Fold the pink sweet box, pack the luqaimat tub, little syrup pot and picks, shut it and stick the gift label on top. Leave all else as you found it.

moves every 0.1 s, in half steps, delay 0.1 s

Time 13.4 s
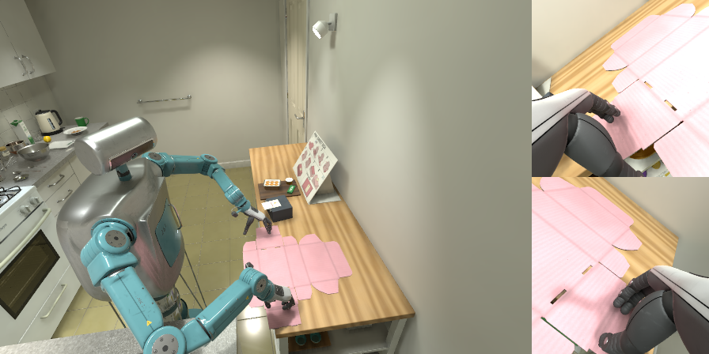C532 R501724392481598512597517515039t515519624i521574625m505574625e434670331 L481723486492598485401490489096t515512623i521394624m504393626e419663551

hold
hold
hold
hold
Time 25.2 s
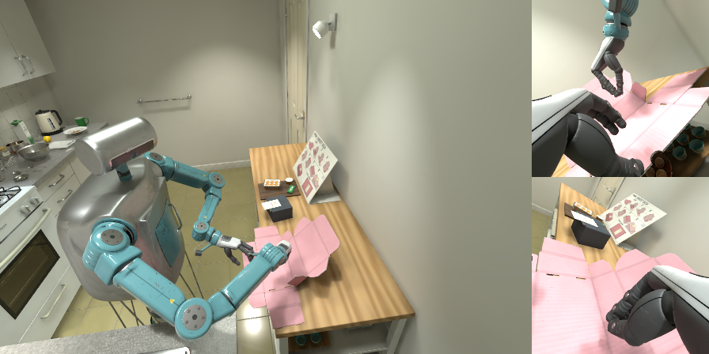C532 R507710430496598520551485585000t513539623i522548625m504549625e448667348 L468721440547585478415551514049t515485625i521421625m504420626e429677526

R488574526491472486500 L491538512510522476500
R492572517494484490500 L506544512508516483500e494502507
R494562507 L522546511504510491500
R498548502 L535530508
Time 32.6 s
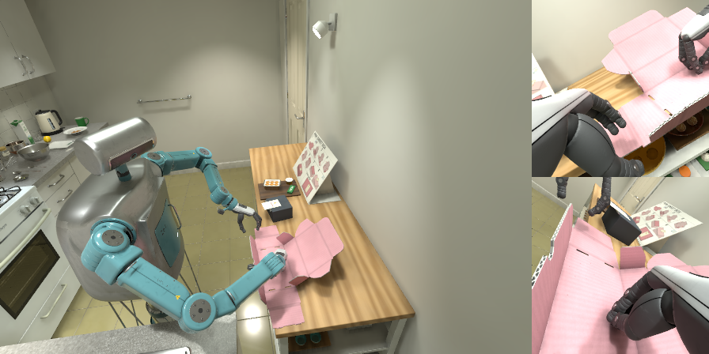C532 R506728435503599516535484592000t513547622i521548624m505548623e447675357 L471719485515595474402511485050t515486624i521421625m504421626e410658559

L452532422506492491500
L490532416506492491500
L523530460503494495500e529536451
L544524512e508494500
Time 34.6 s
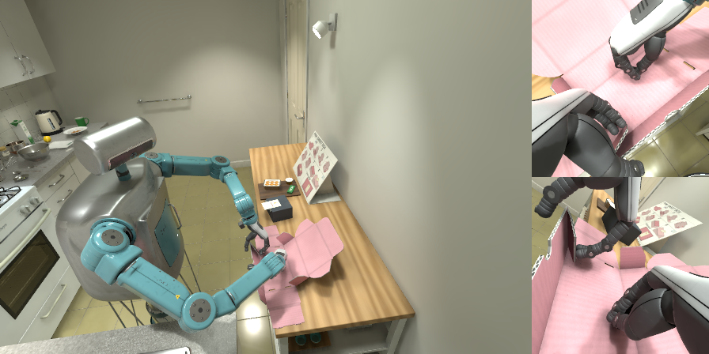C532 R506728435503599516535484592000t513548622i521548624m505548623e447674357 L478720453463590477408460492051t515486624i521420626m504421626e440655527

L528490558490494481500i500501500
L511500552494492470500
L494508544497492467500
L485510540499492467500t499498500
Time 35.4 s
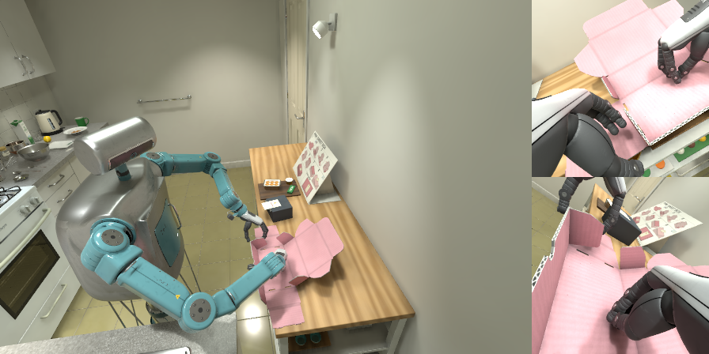C532 R506728435503599516535484592000t513548622i521548624m505548623e447674357 L479720472499595469401495485050t515486624i522421625m504421626e424659548

hold
hold
L504502501
L500498510505496497500t500505500i500495500m500495500
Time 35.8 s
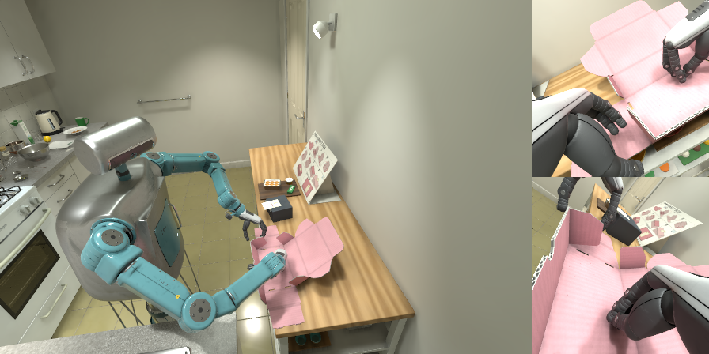C532 R506728436503599516535484592000t513548622i521548624m505548623e447674357 L479720473502595470401497484050t515486624i522421625m504421626e423659549

L492492527512486490500
L484492542520478484500
L485496548522474482500
L489504551524474483500
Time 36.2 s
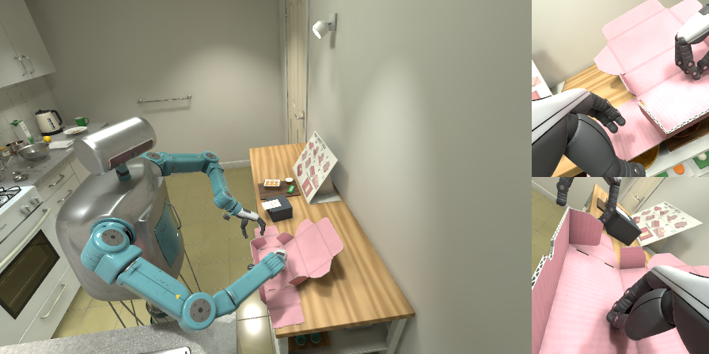C532 R506728436503599516535484592000t513548622i521548624m505548623e447674357 L477718479511597478403505476059t515490624i522416625m504416626e421660550

L492512552524474483500e499516494
L498520547522474482500e503520486
L502528544522474482500
L505536540524474485500
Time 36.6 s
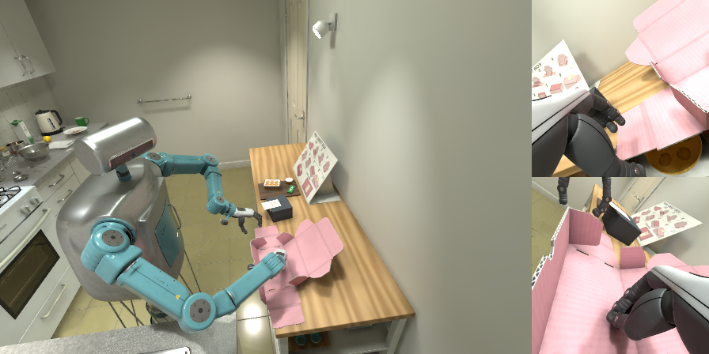C532 R506728435503599516535484592000t513548622i521548624m505548623e447674357 L476720490526597498411523460059t515490624i522416625m504416625e420663549

L509544533524474485500
L515548524522474484500
L521548515520476484500
L528538510517482489500e517526453
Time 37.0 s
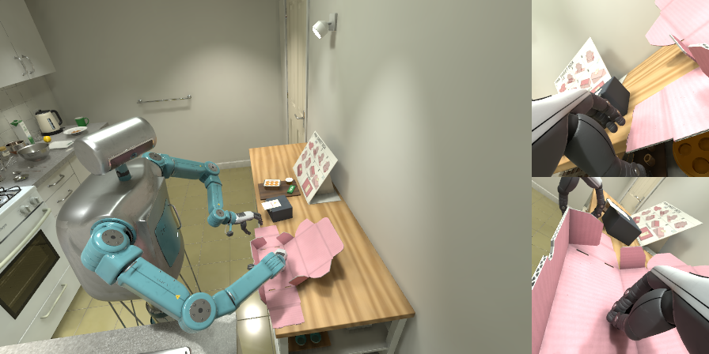C532 R506728435503599516535484592000t513548622i521548624m505548623e447674357 L477728498536591520424541449060t515490624i522416625m504416625e421672542

L537520508e519506471
L538494506500498498500
L521466505495502497500
L508440500491504496500
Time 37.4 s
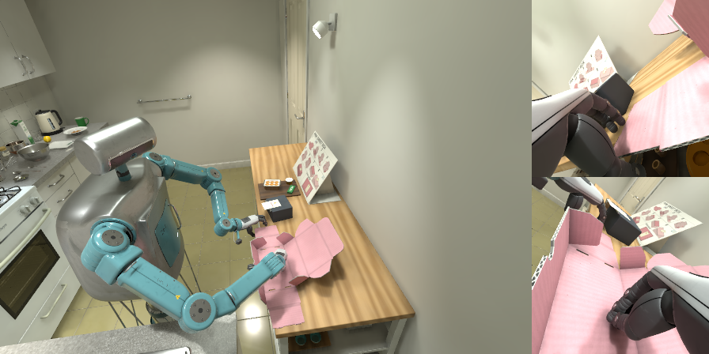C532 R506728436503599516535484592000t513548622i521548624m505548623e447674357 L484732500539587529431549446060t515490624i522416625m504416625e424674536

L505422489485506493500t501500500e501466531
L508414473483510492500e507464524
L511416459481514494500e509468514
L514426446480518498500e513472505
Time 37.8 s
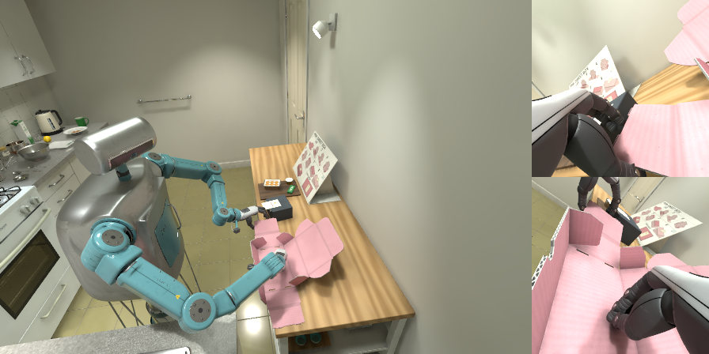C532 R506728436503599516535484592000t513548622i521548624m505548623e447674357 L485717497544588519431547445061t515492624i522416625m504416625e425668541

L519440433480524500500t501498500e516476500
L521452425481528502500e518480492
L521464423483526502500e522486484
L519478426489520504500t501498501e525494473
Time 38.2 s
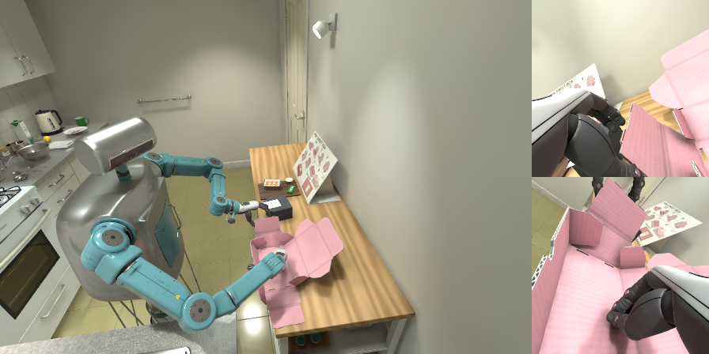C532 R506728436503599516535484592000t513548622i521548624m505548623e447674357 L488703483546589499422540451060t515491624i522416625m504416625e428663542

L516490436493510503500e527502461
L509500471500500500500t502499501
L495510530504492499500t502500500
L488520573506486499500
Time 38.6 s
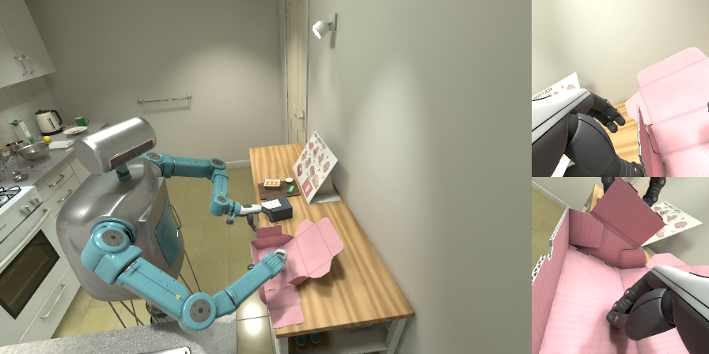C532 R506728435503599516535484592000t513548622i521548624m505548623e447674357 L491700470545589491418537456059t515490625i522416625m504416625e433662535

L483530584511480498500
L484536572513478497500t500501500e477510521
L479544557512480494500e481514512
L472548541502488490500t499501500e472520516
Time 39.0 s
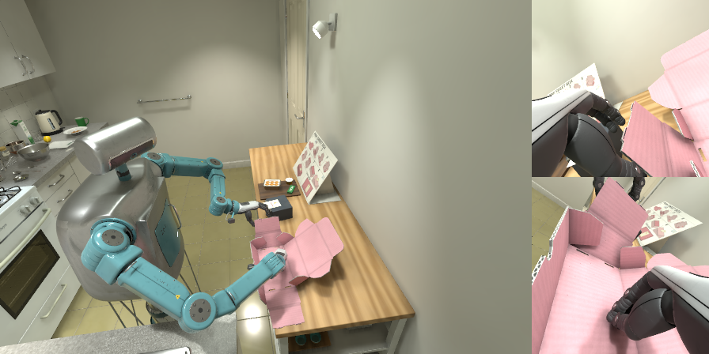C532 R506728436503599516535484592000t513548622i521548624m505548623e447674357 L487705486547588503425541449059t516490625i522416625m504416625e427664542

L459552517489504487500e457524529
L451552501481518483500e445520537
L448554496477522483500e441518536
L458544497481518485500e453514528
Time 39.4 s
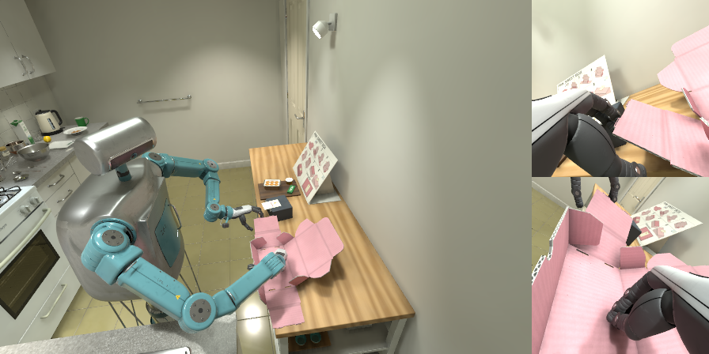C532 R506728436503599516535484592000t513548622i521548624m505548623e447674357 L479715491555584498428545447060t515490625i522416625m504416625e418668548

L480524498490510492500
L498508498
hold
L502502500
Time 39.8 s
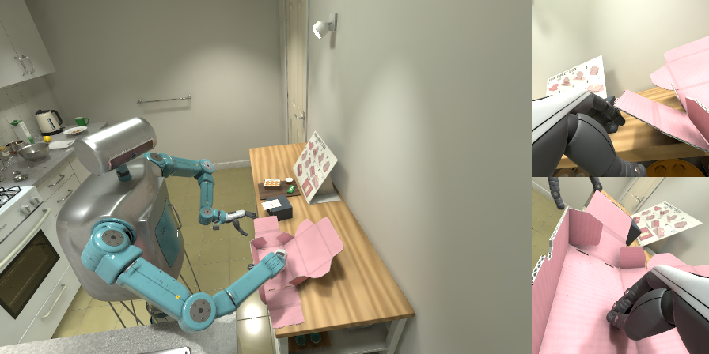C532 R506728436503599516535484592000t513548622i521548624m505548623e447674357 L473720490560579485427546449060t515490625i522416625m504416625e412670551

R495516497t507529483i498479488m500491495
R495492497t504512494i499494496m500501499
R497458493497496503500t502487502i501512501m499511501e510474484
R505418489498486500500t502477503i500517501m499515501
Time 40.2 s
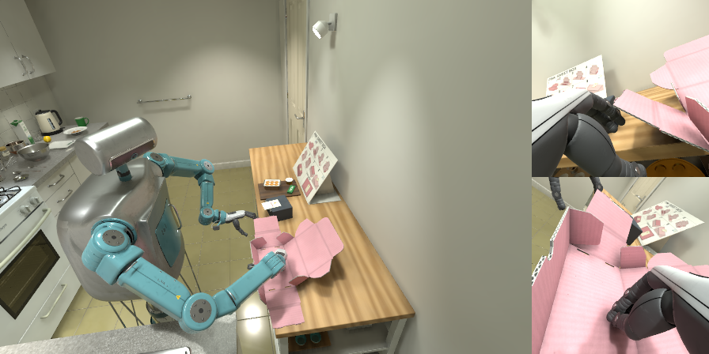C532 R505727435502599514535486593000t513548621i521550625m505550624e447674356 L473721490560579485427546449060t515490625i522416625m504416625e412671551

R512402474498476498500i501516500
R523410454498472498500i500510500m500511501
R533430436498468498500
R538456422497466497500m500503500
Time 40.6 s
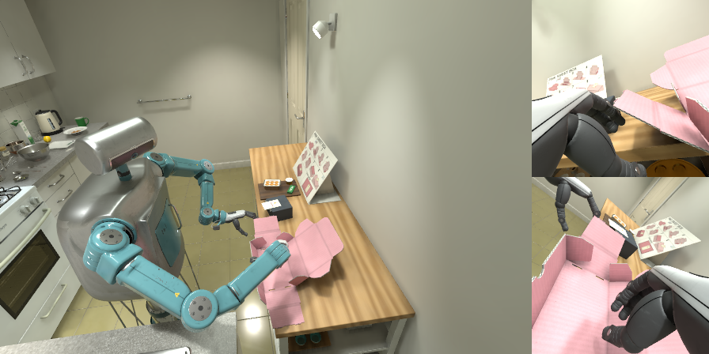C532 R508709429502599513521487597024t515527624i522567625m504565625e451665352 L473720490560579485427546449060t515490625i522416625m504416625e412670551

R538484424497464495500
R533512438497462495500
R521536460497468495500
R510552484498482498500
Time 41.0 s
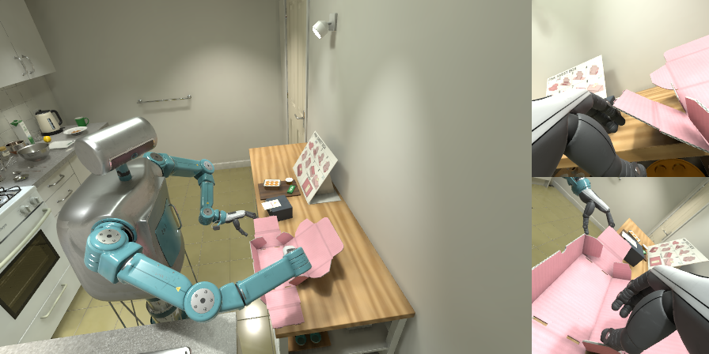C532 R515704414501599512494488599028t515525624i522568625m504568625e455659356 L473720490560579486427546449060t515490625i522416625m504416625e412670551

R502550498
R502528502498498500500
hold
R500502500
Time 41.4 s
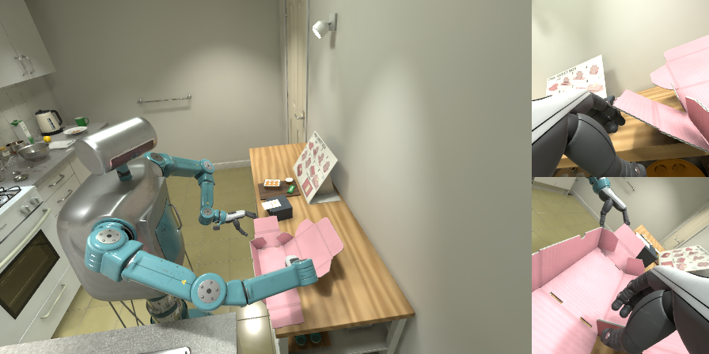C532 R517713412501599512486489598028t515525624i522568625m504568625e457660362 L473721490560579486427546449060t515490625i522416625m504416625e412670551

hold
R500506500
R499516504
R499526506498498500500
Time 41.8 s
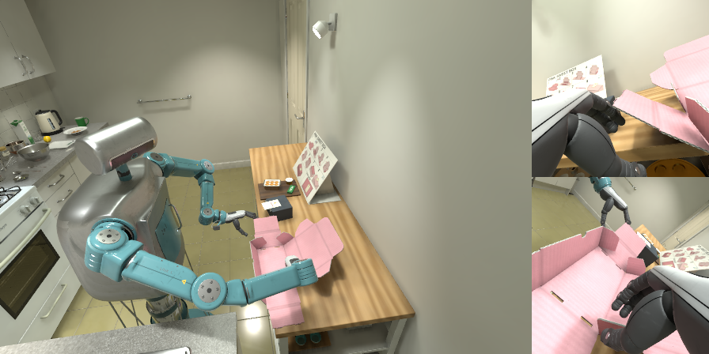C532 R517714412501599511486489598028t515525624i522568625m504568625e457660362 L473721490560579486427546449060t515490625i522416625m504416625e412670551

R499530504498496500500
R499524504
R500512502
hold
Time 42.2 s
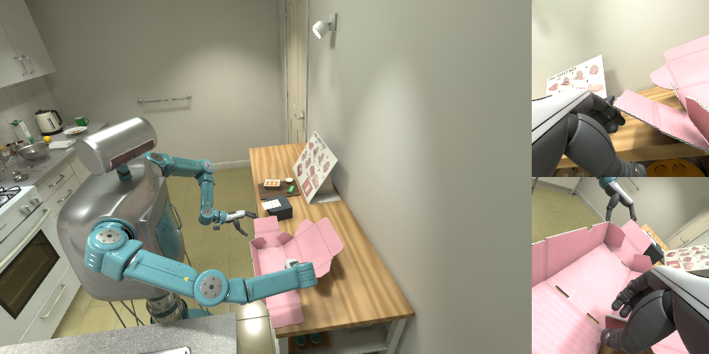C532 R516719413501599510484490598028t515525624i522568625m504568625e457661366 L473721490560579486427546449060t515490625i522416625m504416625e412670551

hold
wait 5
Rt500506500i499496500m500495500
hold
Ri500496500m500495500
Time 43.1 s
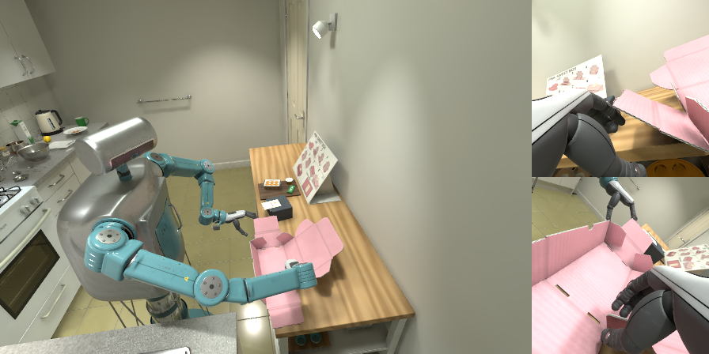C532 R516719413501599510484490598026t515526624i521567625m504567625e457661366 L473721490560579486427546449060t515490625i522416625m504416625e412670551

Rt500504500i500496500m500495500
Rt500504500i500496500m500495500
Rt499504500i500496500m500495500
Rt499504500i500495500m500495500
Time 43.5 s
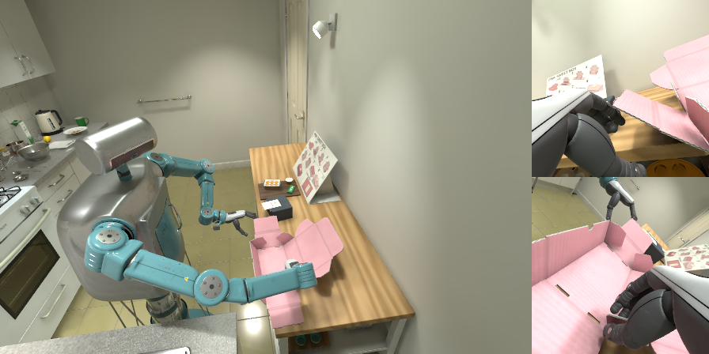C532 R516719413501599510484490598014t516532624i521562625m504560625e457661366 L473721490560579486427546449060t515490625i522416625m504416625e412670551

Rt500504500i500495500m500495500
Rt500505500i500495500m500495500
Rt500505500i500495500m500495500
Rt500500499i500495500m500499500
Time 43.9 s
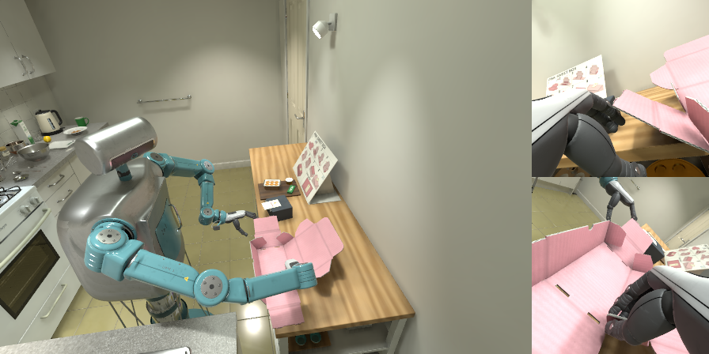C532 R516719413501599510484490598003t515537625i521556625m504555626e457661366 L473721490560579486427546449060t515490625i522416625m504416625e412670551

Rt501506498i500497499m500497498
R500500500t502520492i499489495m500492496
Rt504533484i498482490m501488494
Rt505536481i498479488m501487493
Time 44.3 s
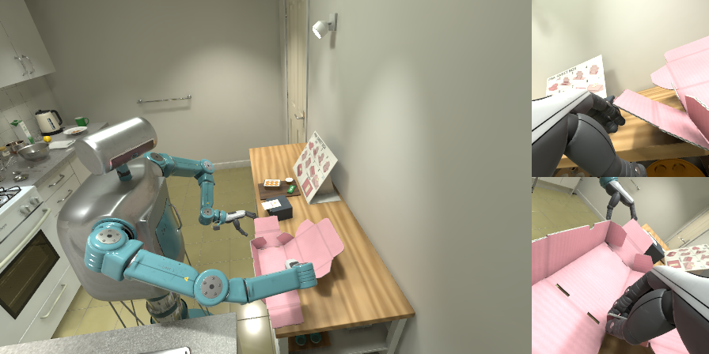C532 R516719413501599510484490598000t515539624i521552625m504554626e457662366 L473721490560579486427546449060t515490625i522416625m504416625e412670551

Ri498479488m501486492
hold
hold
hold
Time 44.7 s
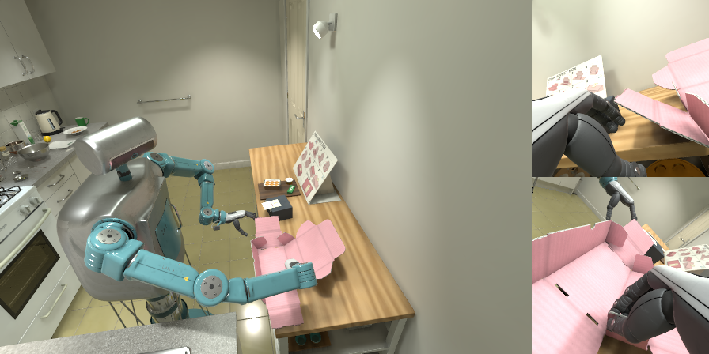C532 R516719413501599510484490598000t515541624i521552624m504553625e457662366 L473721490560579486427546449060t515490625i522416625m504416625e412670551

hold
hold
hold
R496502501497500495500
R485506501493502486500
